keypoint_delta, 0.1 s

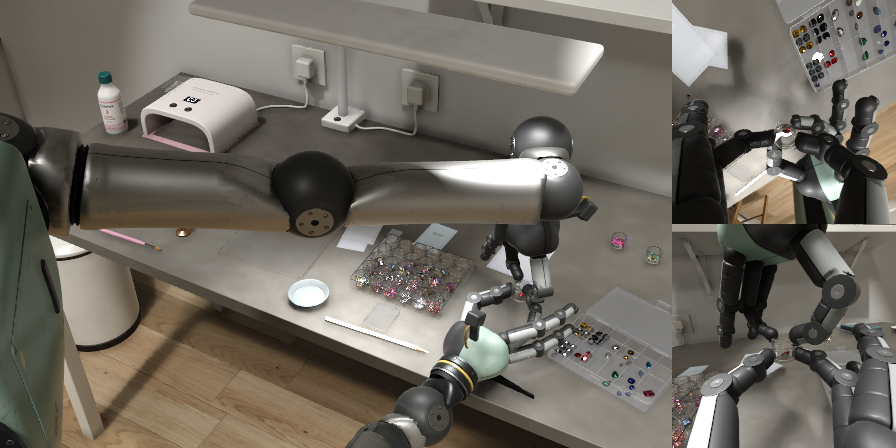R 227 775 832, 64 -17 75, 76 1 -65, 17, tips 0 -18 145, 23 79 145, 0 17 146, -23 79 145. L 234 760 839, 0 100 -1, 22 -1 -98, 19, tips 0 20 128, 23 -85 142, 0 -16 130, -23 -85 143. Camera 860, -3 60 80, 100 4 0

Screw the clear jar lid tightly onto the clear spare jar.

R500499500511500490489500509t500516493i500500500m500476489r500500500 L500501501489501515511501487t500494497i500500500m500510495r500500500
